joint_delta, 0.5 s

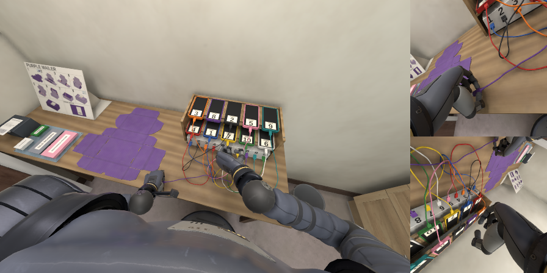R joints 24 30 -71 142 -13 -77 -50, 399 -21 235, 95 -12 -27, -1 91 -41, 6, tips 17 31 107, 18 62 108, 6 44 74, -10 40 66, -21 39 60. L joints -26 55 -42 133 -27 -72 93, 263 262 18, 6 2 -100, -93 -35 -6, 2, tips 17 -34 106, 19 -57 108, 6 -45 64, -10 -42 57, -22 -41 52. Torso joints 790. Base. Head 14 55. Camera 120 17 691, 56 14 -82, 24 -97 0

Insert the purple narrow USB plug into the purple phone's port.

R500499500499500499500500t500499500i500500500m500500500r500500501l500500500 L567521498542583519396498t503480488i504519487m500500501r500499500l500499501 E501500
